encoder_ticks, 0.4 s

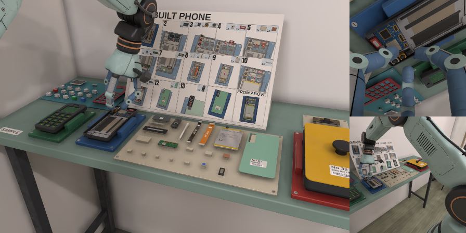R joints -4 37 72 15 71 -130, 535 108 53, -19 25 -95, -59 74 31, 26, tips 0 -23 148, 17 10 147, -17 11 147. Torso joints 211. Camera -39 -345 397, 79 38 -48, 42 -91 -2
1999,2469,2868,2223,2861,565,26,0,-23,148,17,10,147,-17,11,147,211

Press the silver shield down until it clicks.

1999,2469,2866,2223,2864,566,24,0,-20,147,17,10,147,-18,11,147,211
